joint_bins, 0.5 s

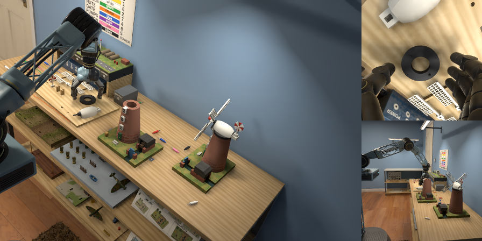R joints -8 64 32 75 -36 51 -88, 783 359 54, -2 2 -100, -72 70 3, 106, tips 0 -66 176, 30 64 178, 0 64 178, -30 64 178. Torso joints 578. Base. Camera -250 -865 1106, 70 41 -58, 60 -78 18

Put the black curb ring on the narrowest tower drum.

126 134 127 123 128 128 127 179 128 128 128 128 128 128 128 128 128 128 128 128 128 128 128 128
